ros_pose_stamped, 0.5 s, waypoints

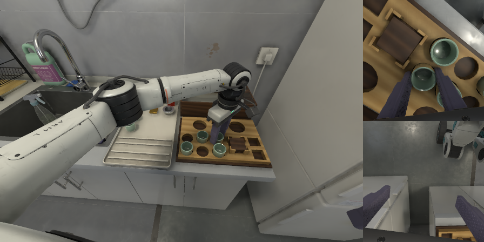R 270 -320 1000, 0 0 -100, 0 100 0, 128. L 531 -37 840, 1 1 -100, -81 58 0, 45. Base. Camera 150 19 1272, 70 17 -69, 23 -97 0
right_pose: {position: {x: 0.2697, y: -0.3199, z: 1.0000}, orientation: {x: 0.001, y: 1.000, z: 0.000, w: 0.000}}
right_gripper: {position: 0.1280}
left_pose: {position: {x: 0.5308, y: -0.0373, z: 0.8399}, orientation: {x: -0.458, y: 0.889, z: 0.001, w: 0.007}}
left_gripper: {position: 0.0446}
base: {forward: 0.0000, left: 0.0000, turn_left: 0.000}

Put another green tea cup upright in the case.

right_pose: {position: {x: 0.2700, y: -0.3202, z: 1.0000}, orientation: {x: 0.001, y: 1.000, z: 0.000, w: 0.001}}
left_pose: {position: {x: 0.5312, y: -0.0372, z: 0.8499}, orientation: {x: -0.458, y: 0.889, z: 0.001, w: 0.007}}
left_gripper: {position: 0.0546}
